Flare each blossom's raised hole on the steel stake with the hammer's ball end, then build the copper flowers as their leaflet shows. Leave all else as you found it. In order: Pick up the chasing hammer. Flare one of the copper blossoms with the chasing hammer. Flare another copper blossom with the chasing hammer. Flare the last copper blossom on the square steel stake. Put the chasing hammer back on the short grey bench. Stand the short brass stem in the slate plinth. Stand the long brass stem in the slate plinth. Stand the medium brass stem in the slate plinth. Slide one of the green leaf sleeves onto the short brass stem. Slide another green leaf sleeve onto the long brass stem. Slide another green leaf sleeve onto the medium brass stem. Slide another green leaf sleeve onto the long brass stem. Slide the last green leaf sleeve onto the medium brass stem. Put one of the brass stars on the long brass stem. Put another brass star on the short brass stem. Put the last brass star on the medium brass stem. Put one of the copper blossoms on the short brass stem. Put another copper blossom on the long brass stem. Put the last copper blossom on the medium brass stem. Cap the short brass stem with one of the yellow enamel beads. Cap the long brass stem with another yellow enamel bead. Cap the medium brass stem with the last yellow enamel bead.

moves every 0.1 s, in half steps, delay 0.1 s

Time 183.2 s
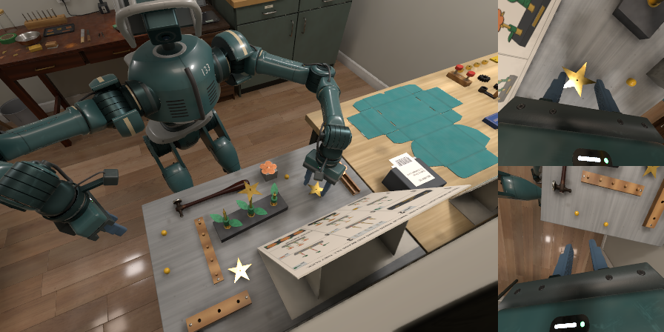C553 R423628307512598513574500433031e351595332 L550668355491599490427500568054e561619436

L439424481500520500500
L423424474500526500500
L417432472502528500500
L411440470502528500500
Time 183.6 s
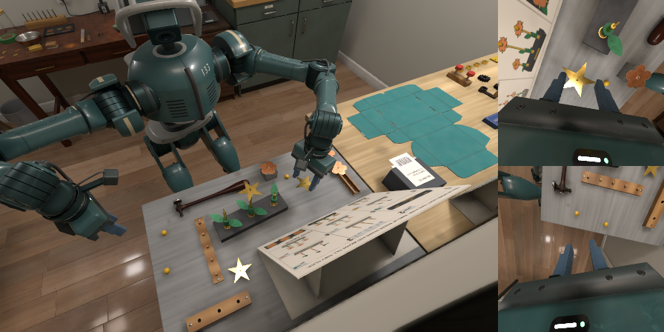C553 R423628307512599513574500433031e351595332 L536652351489599492439500579054e558612429

L411450468500524500500
L421474472498518500500
L437498479500512502500
L467510488500506502500
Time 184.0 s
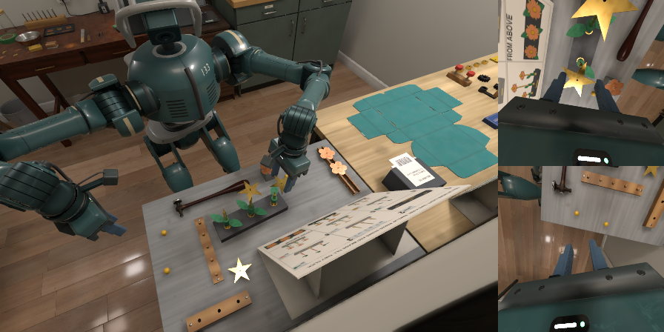C553 R423628307512599513574500433031e351594332 L518644345488599494453500588054e551607417

L490516496
L500512500500500500490
L500508500
L500504500
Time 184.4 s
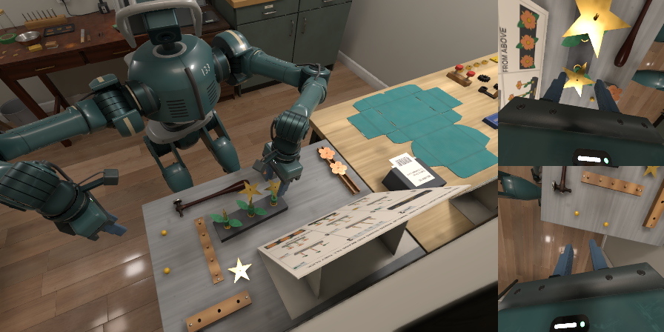C553 R423628307512599513574500433031e351595332 L516646344488599494455500589054e550608415

L500504500
hold
hold
hold
L502506500
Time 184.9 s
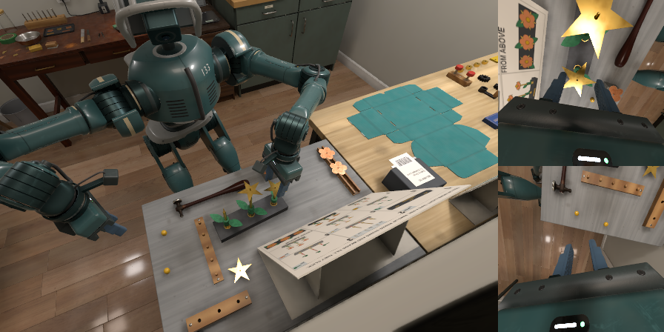C553 R423628307512598513574500433031e351595332 L516647344488599494455500589054e550609415

L502510500
L502512500
L500508500
L500508502
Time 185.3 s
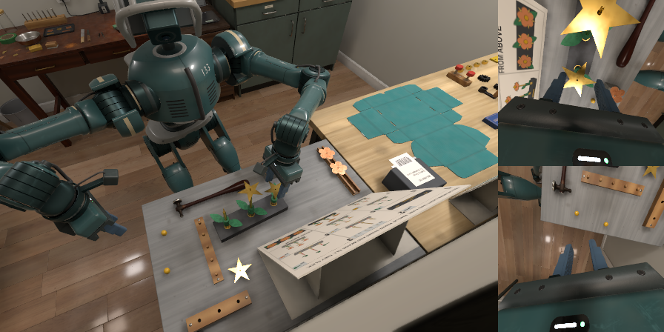C553 R423628307512598513574500433031e351595332 L516649344488599494455500589054e550610415

L500510502
L500510500
L500508500
L500506500
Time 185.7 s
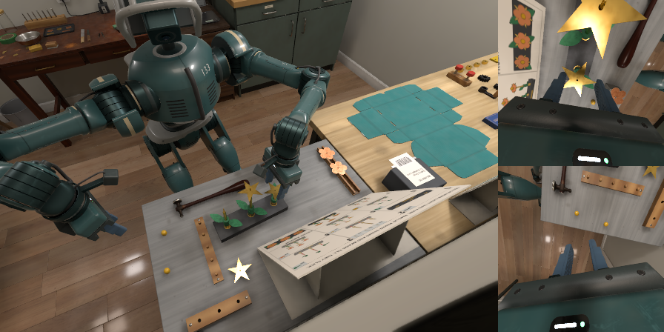C553 R423628307512598513574500433031e351595332 L516651344488599494455500589054e550611416

hold
hold
hold
L502504500
L502510500
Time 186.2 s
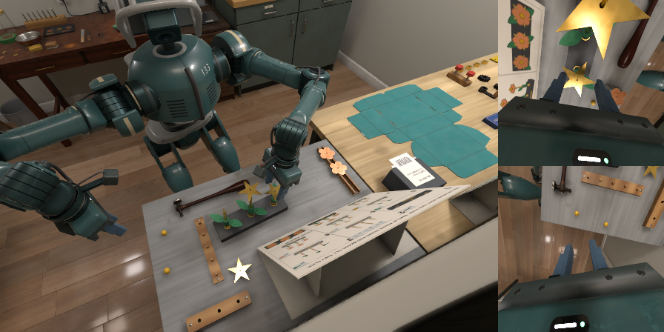C553 R423628307512598513574500433031e351595332 L516652344488599494455500589054e550611416

L500512500
L500512498500500500520
hold
L500502500
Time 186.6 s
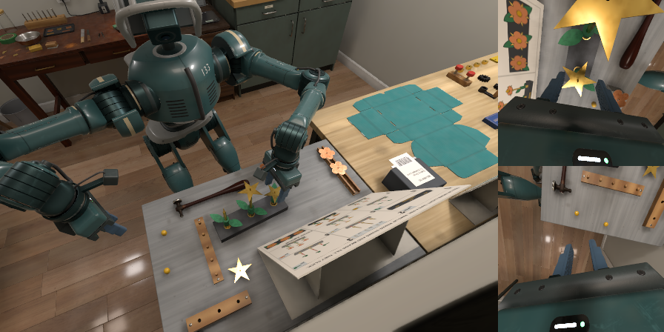C553 R423628307512598513574500433031e351595332 L516654344488599494455500589068e550612416

hold
R502498500500500500540
R510494498500500500540 L500494502
R522490495500500500540 L502484502
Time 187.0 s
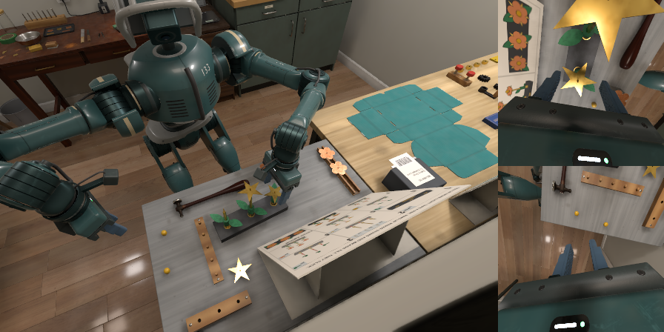C553 R424628307512598513574500433040e352594332 L516654344488599494455500589074e550612416

R549498488500500500540 L506466502
R577512482e559458477 L512452511498496500500
R597528477498502502500e579456472 L530440539496478500500
R609540475e594468468 L549434568494460500500e546468578
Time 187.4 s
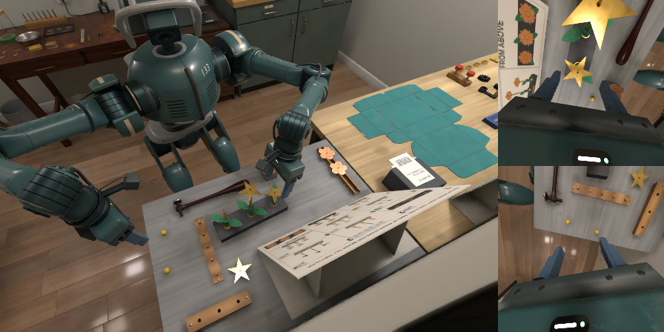C553 R439630303511599512574500433076e365586327 L519644348488599492448501586074e553608420

R611548475e602478469 L560440585490446502500
R609552473498502500500e605492471 L564452591490440504500
R609556473e607504475 L566460595490436506500
R609558475498502500500 L568464597488436507500
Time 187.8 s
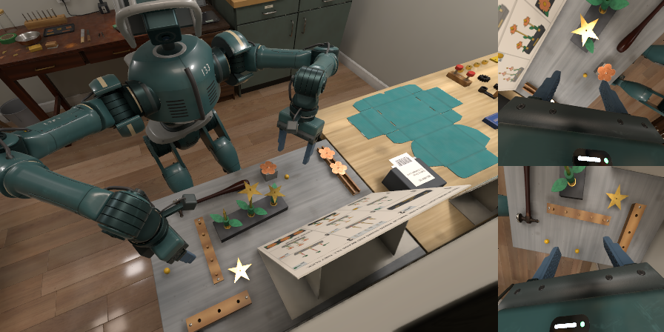C553 R463642297510599512573501432080e388583320 L533633367493598479416506555074e563604445

R605560475498504500500 L570468597488438509500
R601564475 L568474597487440511500
R589562478498502500500 L560484589487450511500
R573556483 L550496576492462510500
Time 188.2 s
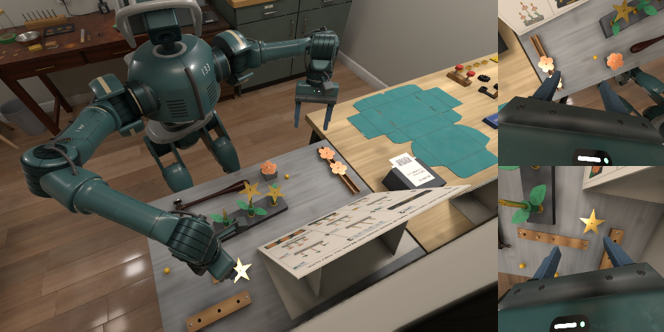C553 R483654293509599511572501431080e407588318 L546627386497595468402503517074e565605466

R547544490 L536506550496480506500
R522530495 L519514527500492502500
R508514494 L506512510
R502504498
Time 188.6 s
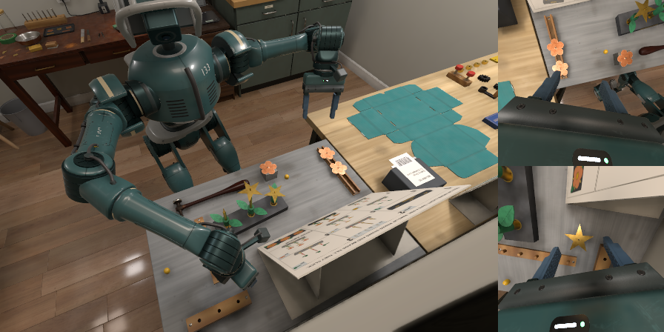C553 R491662291509599511572501431080e420595319 L553629395499594465400500503074e563607482

R500502500 L500500500
hold
R500500498
hold
hold
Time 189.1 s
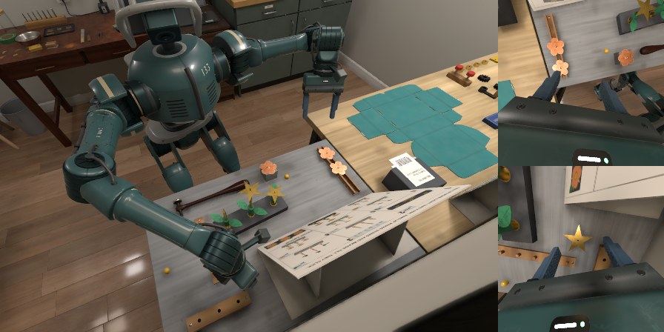C553 R492662291509599510572500431080e420596319 L553629395499594466400500503074e563608482

R500510500498500500494
R500522502
R498536502500498500500
R500544500
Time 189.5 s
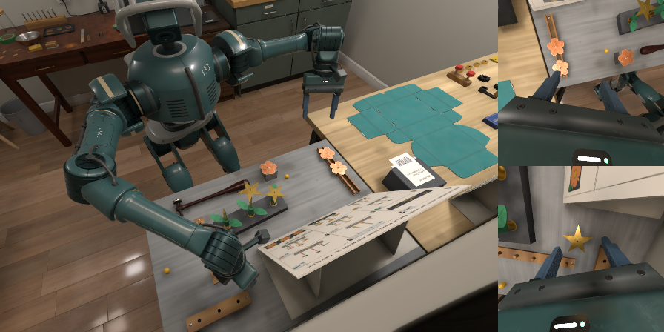C553 R492665291510599509572500431074e420597319 L553629395499594466400500503074e563608482

R502536500
R502520502
R500510500
R500508500498500500472
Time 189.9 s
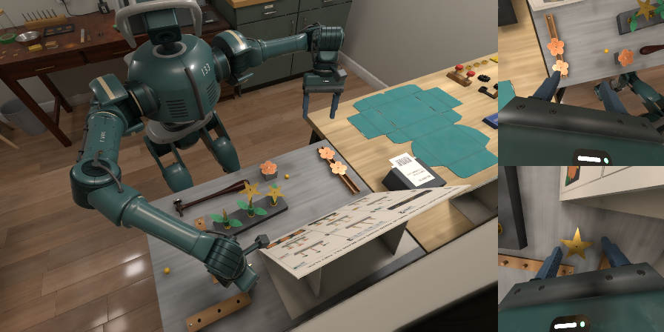C553 R492672291509599510573500431074e421601318 L553629395499594466400500503074e563608482

hold
hold
hold
hold
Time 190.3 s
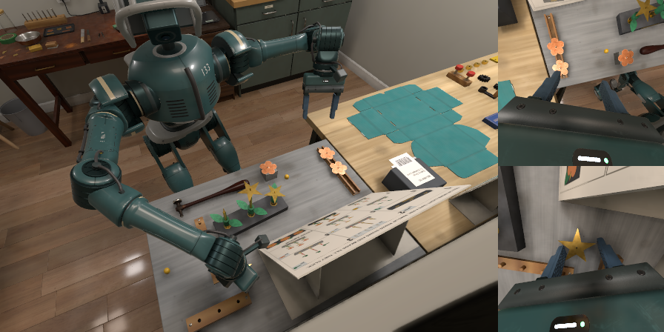C553 R492673291509599509573499431055e421601318 L553629395499594466400500503074e563608482

hold
hold
R500496500
R500486500500500500490
R498466504500498500500
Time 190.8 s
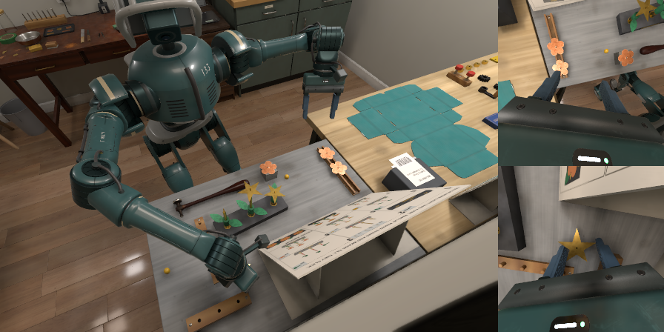C553 R492672291509599509573499431054e420600318 L553629395499594466400500503074e563608482

R495446514500496500500e490464504
R491426532500490500500e478450505
R486412551502484500500e466444506
R481408565502480500500
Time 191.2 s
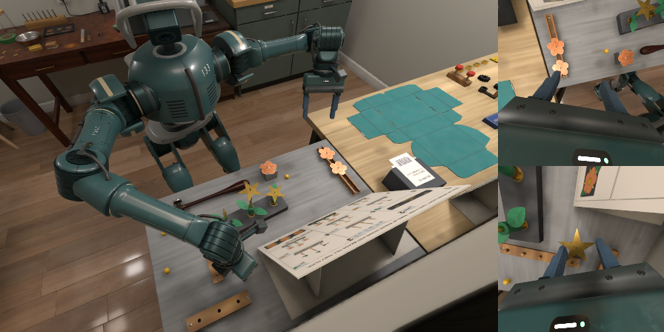C553 R490659296509599509576499436054e417593319 L553629395499594466400500503074e563608482

R479412573500478500500
R478418579500478502500
R478426579502480502500
R481448573502484500500
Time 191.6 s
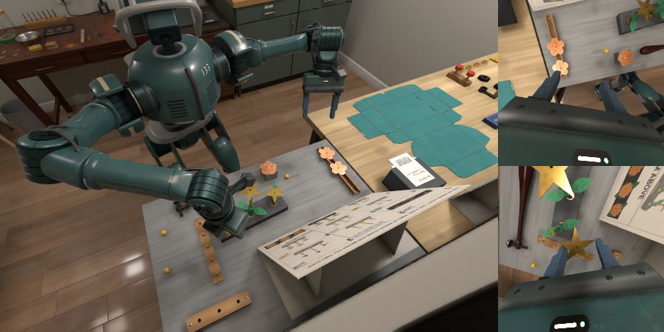C553 R485638314507599511587499450053e407580322 L553629395499594466400500503074e563608482

R483474561502490500500e480476509
R490498536
R497512512
R500514500500498500500
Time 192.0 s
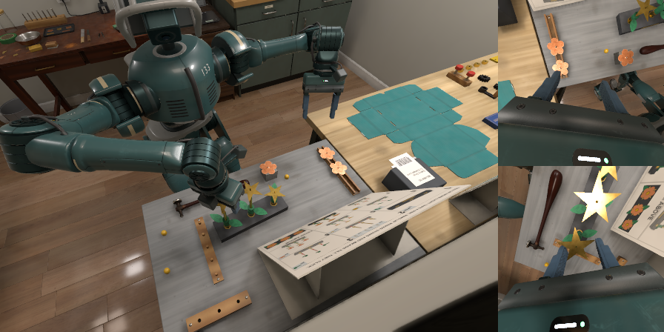C553 R483636323507599512589500454053e404577323 L553629395499594466400500503074e563608482

R500508500
R500504500500500500500
R500504500
R500502500
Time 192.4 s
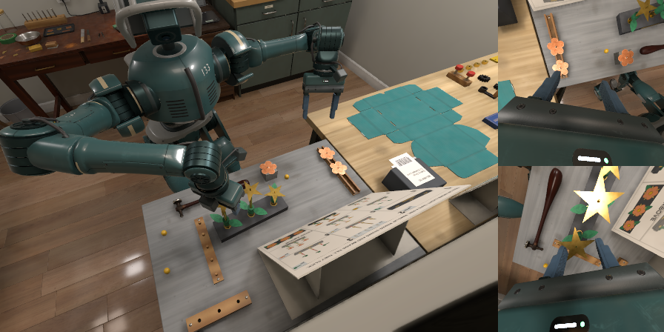C553 R483638323507599512589499454053e404577323 L553629395499594466400500503074e563608482

hold
hold
R498504496496500500500
R496508492494500500500
R496508494
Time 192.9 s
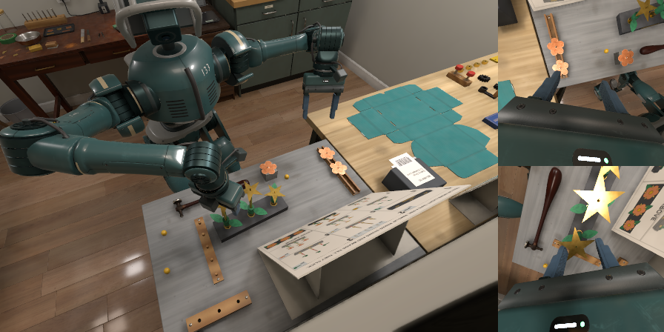C553 R483638322507599511589499454053e404577323 L553629395499594466400500503074e563608482

R498508498
R500510500
R500510500
R500510500
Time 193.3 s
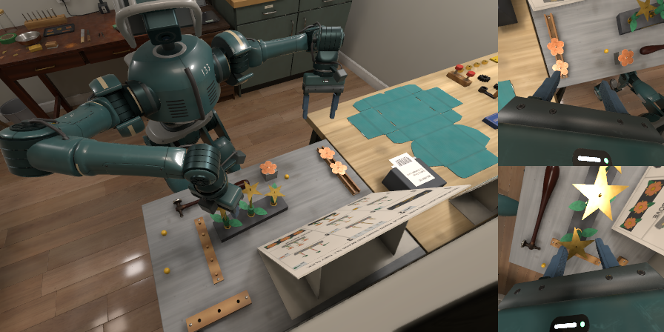C553 R482640322507599509589498454053e404578322 L553629395499594466400500503074e563608482

R500508500
R500504500
R500502500
hold
